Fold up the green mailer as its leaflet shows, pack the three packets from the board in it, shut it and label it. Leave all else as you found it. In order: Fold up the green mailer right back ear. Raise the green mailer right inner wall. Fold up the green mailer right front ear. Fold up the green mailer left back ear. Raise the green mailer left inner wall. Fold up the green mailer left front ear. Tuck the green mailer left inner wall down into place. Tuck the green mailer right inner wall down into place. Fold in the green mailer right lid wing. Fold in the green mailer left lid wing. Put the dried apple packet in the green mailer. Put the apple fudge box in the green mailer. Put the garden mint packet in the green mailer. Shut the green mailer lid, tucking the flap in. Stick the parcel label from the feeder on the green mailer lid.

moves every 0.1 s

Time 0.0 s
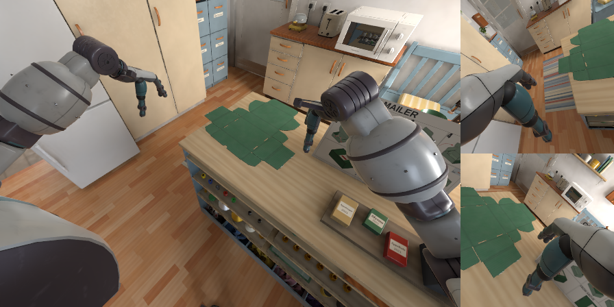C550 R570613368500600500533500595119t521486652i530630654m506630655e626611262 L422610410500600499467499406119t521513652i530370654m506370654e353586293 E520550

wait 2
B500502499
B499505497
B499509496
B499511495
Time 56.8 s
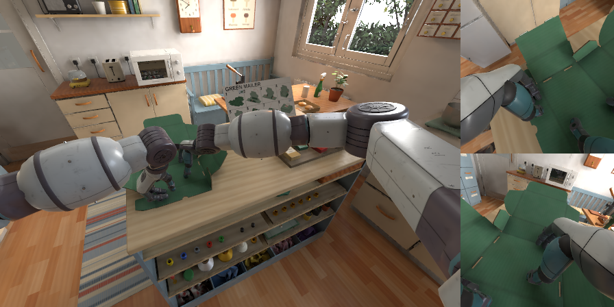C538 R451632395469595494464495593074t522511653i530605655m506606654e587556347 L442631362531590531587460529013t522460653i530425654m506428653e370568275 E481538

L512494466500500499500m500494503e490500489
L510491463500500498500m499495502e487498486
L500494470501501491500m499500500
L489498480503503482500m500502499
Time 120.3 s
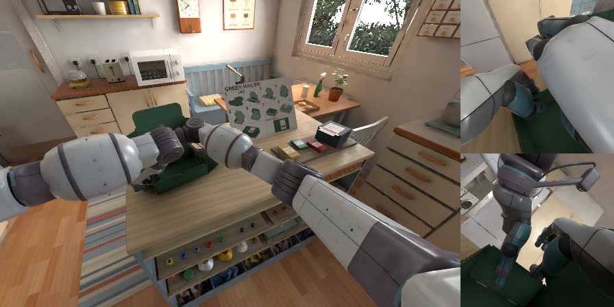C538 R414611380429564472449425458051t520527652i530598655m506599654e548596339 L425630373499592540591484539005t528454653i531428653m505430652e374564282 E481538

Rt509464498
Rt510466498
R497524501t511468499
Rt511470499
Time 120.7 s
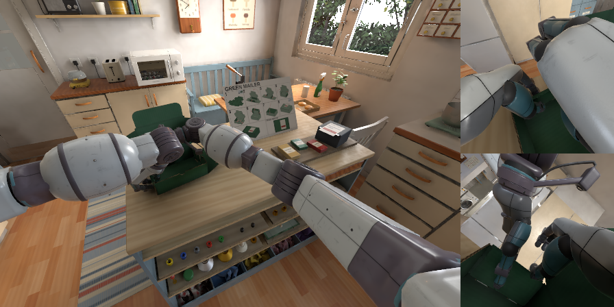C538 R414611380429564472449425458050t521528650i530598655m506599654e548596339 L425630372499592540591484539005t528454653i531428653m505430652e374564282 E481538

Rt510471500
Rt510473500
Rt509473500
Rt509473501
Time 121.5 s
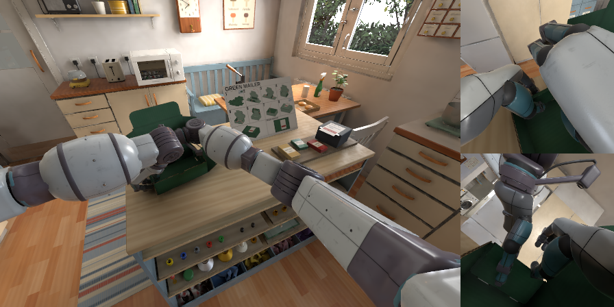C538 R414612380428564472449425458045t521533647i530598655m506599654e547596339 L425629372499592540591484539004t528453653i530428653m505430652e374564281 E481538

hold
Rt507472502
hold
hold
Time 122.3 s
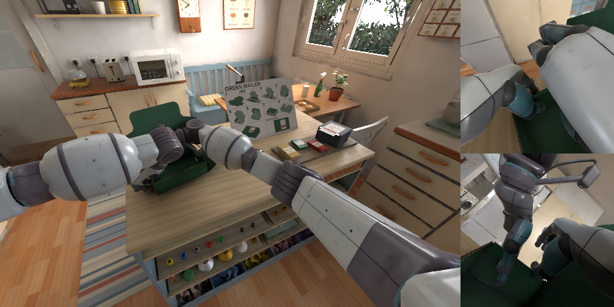C538 R414612380428564472449425458046t522532647i530598655m506599654e547596339 L425630372499592540591484539004t527453653i530428653m505430652e374564281 E481538

Lt497488496i499508498
Rt506473502
hold
hold
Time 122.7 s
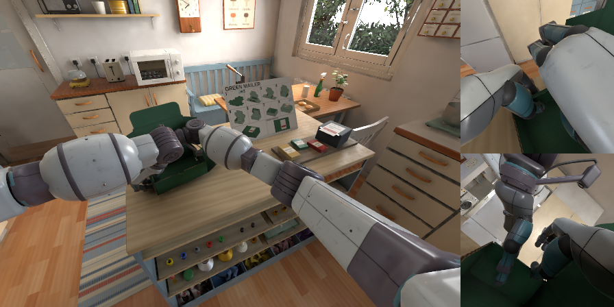C538 R414613380428564472449424458046t522532647i530598655m506599654e547596338 L425630372499592540591484539004t526453653i530428654m505430652e374564281 E481538

hold
hold
hold
hold
hold
hold
Rt505473503
Li500508497m501500500
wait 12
Rt504473502
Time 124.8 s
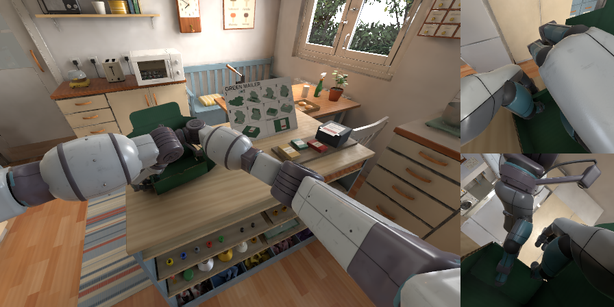C538 R414613380428564471450424458046t521532647i530598655m506599654e547596338 L425630372499592540591484539005t527453653i530428653m506429652e374564281 E481538

hold
hold
Rt504473503 Lt498487495
hold
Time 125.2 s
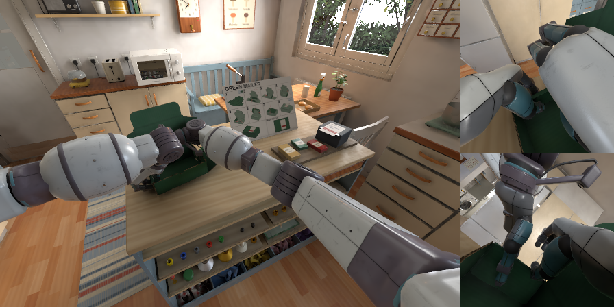C538 R414613380428564471450424458046t521532646i530598655m506599654e547596338 L425630372499592540591484539005t526453653i530428653m506429652e374564281 E481538

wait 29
Rt504473503
hold
hold
hold
Rt503473502 Lt497486495i500507498m500500501
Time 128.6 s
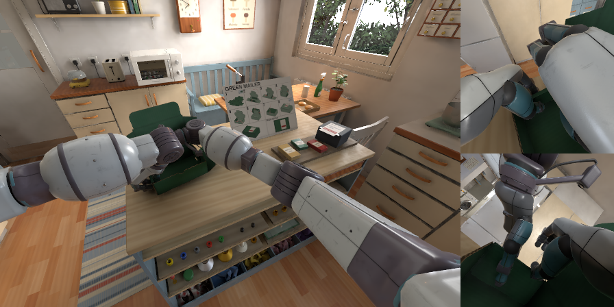C538 R414613379428563471450424459046t521532647i530598655m506599654e547596338 L425630372499592540591484539004t527453652i530428653m506429652e374564281 E481538

hold
hold
hold
hold
hold
hold
hold
Lm500502499
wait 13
R498516501
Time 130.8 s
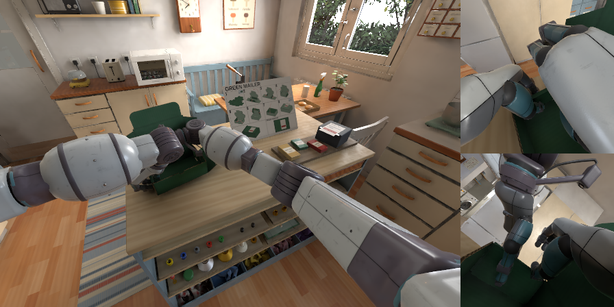C538 R414613379428564471449424459046t521532646i530598655m506599654e547596338 L425630372499592540591484539005t526453652i530427653m506429653e374564281 E481538

R498513502 L500505502t499478491i499512496m500504498
R498509502498499501500 L500504502t500479492
R498505503t503474503 L500503502t500493498i500504499m500501500
R498503503499498501500 L500502502t500501500i500499500m500499500
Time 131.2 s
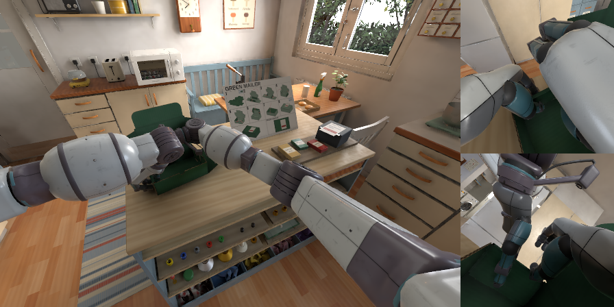C538 R414611379428563470450424459051t523527647i530598655m506599654e547596338 L426630372499592539591484539005t526453653i530428653m506429653e375564281 E481538

R499502502499499500500
R499501502 L499501501
R501500502 L499499501
R502498502 Lt500500499i500498500m500498500
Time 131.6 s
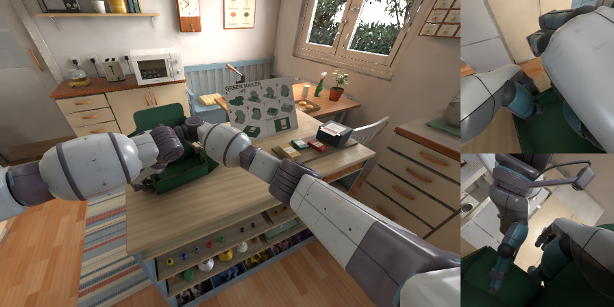C538 R413609379429563469450424459059t524519649i530598655m506599654e547595338 L426629372500592539591484539009t526456653i530426653m506428653e375564281 E481538

R503496502 L500498501t500504499i500495500m500494500
R506494504t498486502i500498500m500499500 L500495499t497507500i500493501m500493501
R521493509502502498500t498497503i500495500m500495500e521493504 L502481496t496507500m500494501
R537492515503505495500t498505503i500494500m500494500e540490506 L503466493t495504500
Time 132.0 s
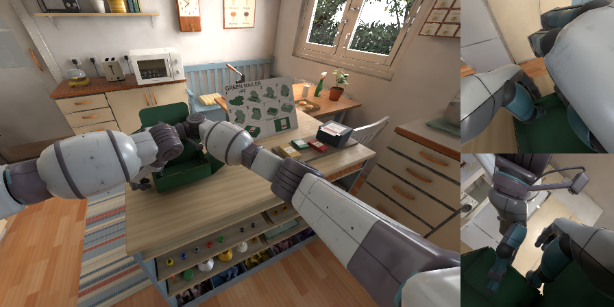C538 R417607380429564470449424459065t523511652i530596655m506597654e550594339 L427626371500592539591484539026t524467654i530420654m506421654e375562280 E481538

R546491518502511490500t499508501i500495500m500492500e557486506 L503460491500505502500t495504499i500495501m500495501
R547492516500516485500t500507501i500495500m500495500e565481505 L502466489499511505500t497503498i500492500m500492500
R542491513498520481500t500510500i500495500m500495500e567470505 L501474489498519508500t499507499i500490500m500489500
R539490512497523479500t500511500i500496500e563459505 L499482490497525510500t501508500i500489500m500489500e486475488
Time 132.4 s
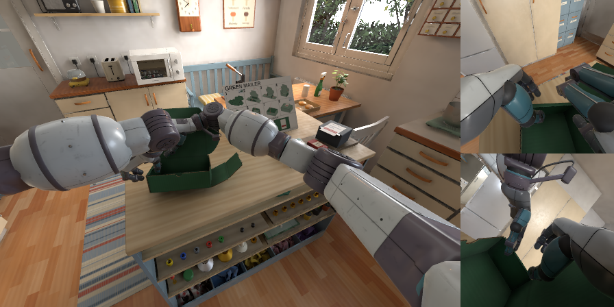C538 R434604388438577484428437470047t521522653i530589655m506589654e574585341 L427611367500592538596490525041t519474652i530412654m506413654e370553278 E481538

R537491512496524479500t500507499i500494499m500496499e557450504 L498487491497529511500t502509501i500489500m500489500e484475485
R537490512496525480500t500499500i500499500m500499500 L498487492498530511500i500493500e484476483
R534493510494527485500t500500501 L500490495498530511500m500496500e485480483
R530492509492529491500t500506499i500497499m500499500 L502492499498530510500t500501500e485482482
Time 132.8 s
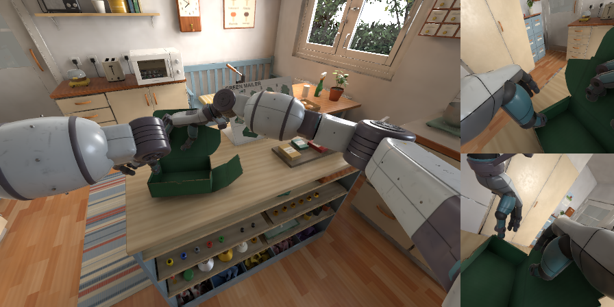C538 R450600394458591498409458503039t521526653i530586654m506587654e595564343 L427606364500594535598506484060t521482653i530402654m506402654e364544272 E481538

R526495507491528494500t502520496i500488498m500494499 L502496502498528507500e485487481
R523494508492526495500t500502499i500500501m500500501 L502497504498527504500e484490479
R521496507493525495500t499495501i500506501m500502501e519466495 L501499505497525503500e485492479
R521496506493524495500t499490502i500508501e516483494 L502500507497525502500e486494480
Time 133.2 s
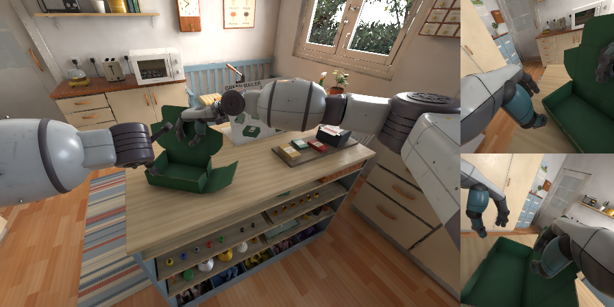C538 R460598397465594501415468541030t522534652i530584655m506585655e606547341 L428605365504595530584513447060t521482653i530402654m506402654e359539265 E481538

R522494506492525495500e513494494 L504500509498526502500e488495481
R524496508492527494500 L505502510498528502500e488496481
R524494510492530494500 L506502512497530502500e489495483
R523495512491531495500 L505504513497531502500e491496485
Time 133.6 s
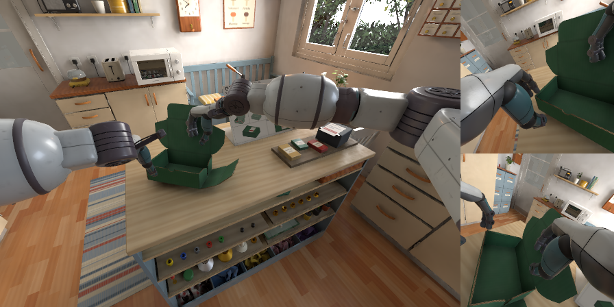C538 R468597399472596502431478569037t521529653i530587655m506587655e610544339 L430605369509597524561513422060t521482653i530402654m506402654e355536258 E481538

R520496512489531497500 L505504514497532502500e493495488
R514496511488530501500 L506503516497532502500e497493494
R511501509488529504500 L508509518497532502500e502494503
R510501509488529505500 L514516525496531501500
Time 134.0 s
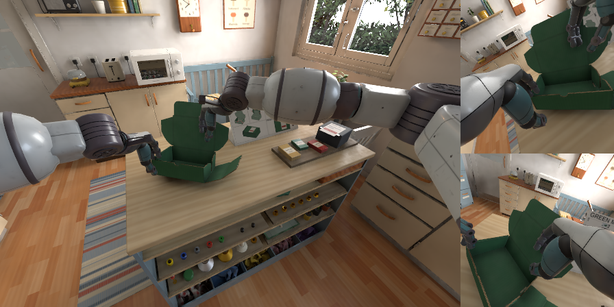C538 R476595404472596498471494595037t521529653i530587655m506587655e609543339 L433608375513599511515510402060t521482653i530402654m506402654e354533257 E481538

R509501509488529505500 L518522531496529500500
R508501509488529505500 L515530527497521499500
R508502509488529505500e489500505 L508538516499511499500e512516519
R508501508488529506500e488499505 L503542506e507520512
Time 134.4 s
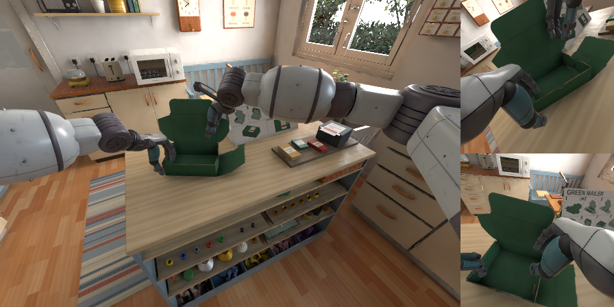C538 R479595407463593495506508600037t521529653i530587655m506587655e606544340 L438617383514599503485505401060t521482653i530402654m506402654e360535266 E481538

R507499507488530506500e488499505 L501541501e504522507
R507501507487530506500e486501506 L501532500
R508502508487529506500e486501506 L500524500
R509503508487528506500e487502505 L500516501
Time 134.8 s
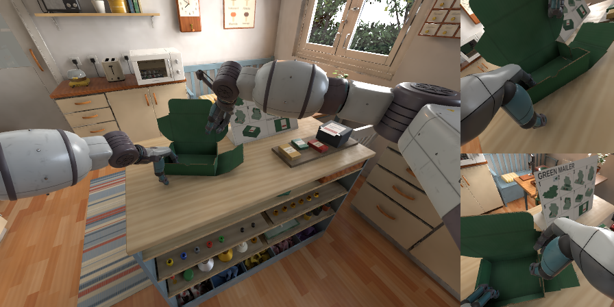C538 R483594411452588498548528583037t521529653i530587655m506587655e602544342 L439632384515599503484506402060t521482653i530402654m506402654e362542269 E481538

R512503509487526507500e492504503 L500515500500500500500m500500501
R523508517486513512500e513511494 L500517499m500499501
R536518526487499518500e533520485 L499517499
R540531529492495516500e534524483
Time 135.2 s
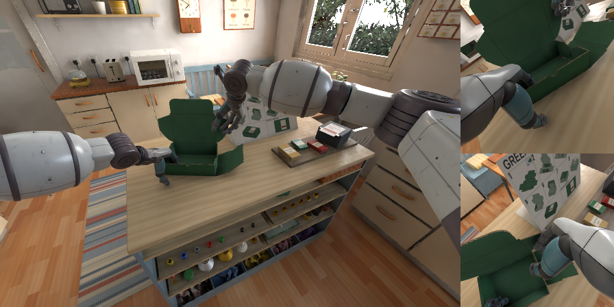C538 R489596417441580496560548565037t521529653i530587655m506587655e606549342 L439632385514599503483506402060t521482653i530402654m506402654e362543271 E481538

R532542523498497510500e525522486 Lm500500502
R517547514502499504500
R507546508 Lt501499501m500499502
R499541503 Lt501498501
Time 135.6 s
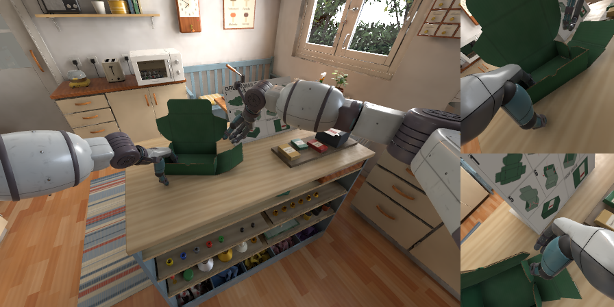C538 R500612423431572490551557565037t521529653i530587654m506587655e612557337 L438632385514599504483506402061t521483653i530402654m506403654e361543270 E481538

R497535501500500500500 Lm499498502
R496523501 L499517500
hold
R498503502
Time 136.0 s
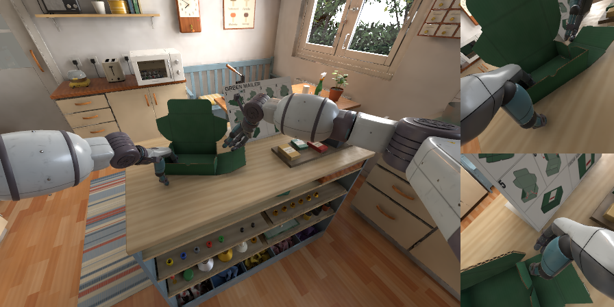C538 R499623423431572491550557565037t521529653i530587654m506587655e611561337 L439632385514599503483506402061t521483653i530402654m506403654e362543270 E481538

hold
Lt501498500
R499502502 Lm500497502
R499502503
R498503504 Lt502498500
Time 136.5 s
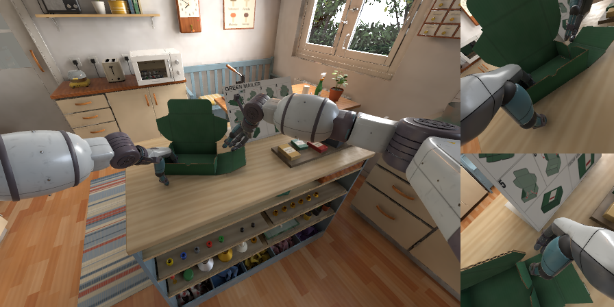C538 R499623423431572491550556565037t521529653i530587654m506587655e611561337 L439632385514599504483506402060t521483653i530402654m506402654e362543270 E481538

Rm500500499
Lm499497502
hold
hold
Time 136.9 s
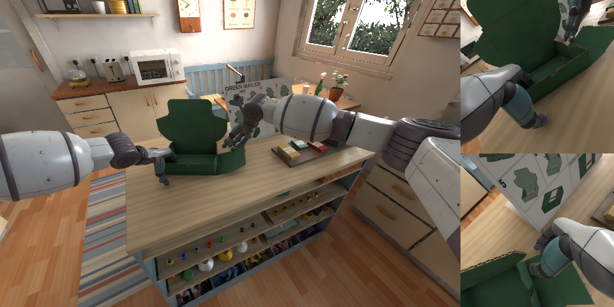C538 R499623424431572491550556565037t521529653i530587654m506586654e611561337 L439632385514599504483506402060t521483653i530402654m506402654e362543270 E481538

R500486502m500500501e501490501 L500507500m499496502
R501470502t500501500i500499500e503484501 L502496501t502497500
R507462500500502500500t500504500i500495500m500496500e509482498 L503478502t501498500
R515470494500503500500m500495500 L505461503499500499500t499501500m500499500
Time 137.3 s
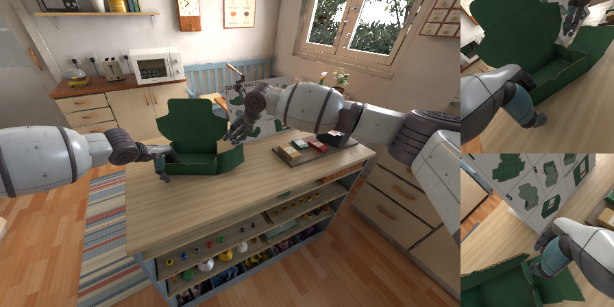C538 R500614423431572491551556565035t521530653i530585655m506586655e613557335 L440629384514599503483505402060t523481653i530402654m505399656e362541268 E481538

R524479491500506500500t500504500i500495500m500495500 L507454506500504499500m501502499
R529490489500507500500t500503500i500495500m500495500 L510461511500509500500
R529499490500507500500t500503500i500495500m500495500 L510477518500515500500m500502499
R525501492500506500500t500503500i500495500m500495500 L510491524499520500500m500501499
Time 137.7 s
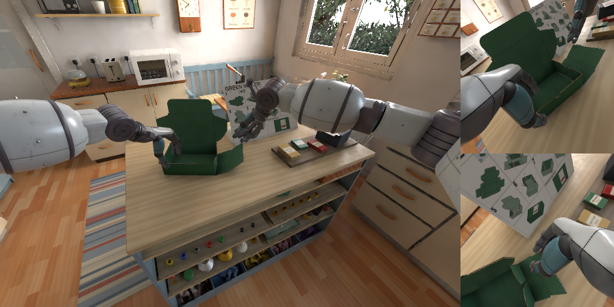C538 R512608419431572499557556560022t522535653i530578655m506578655e622554331 L443613390515599501468506405060t522482653i530402654m506401655e363534271 E481538

R524501493499506500500t500504500i500495500m500495500 L510499527499524500500e518531522
R525500492500507500500t500504500i500495500m500495500 L511499529500526500500e522549524
R524500492500507500500t500504500i500495500m500495500 L511502527500526500500e528549526
R515500494t500504500i500495500m500495500 L510511523500522500500e531537526
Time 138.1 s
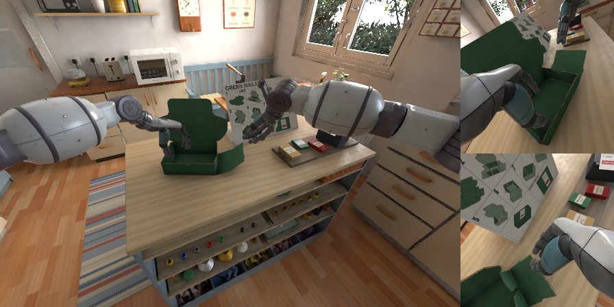C538 R522608416431572506563556554012t522540653i530572655m506572655e631553325 L448613401514599495437505422060t522482653i530402654m506401654e373550281 E481538

Rt500504500i500495500m500495500 L508520518501516500500e527526521
Rt500504500i500494500m500495500 L504534509500508500500e517523511
Rt499504500i500495500m500495500 L500539503e508522502
Rt499504500 L499536500e505520500
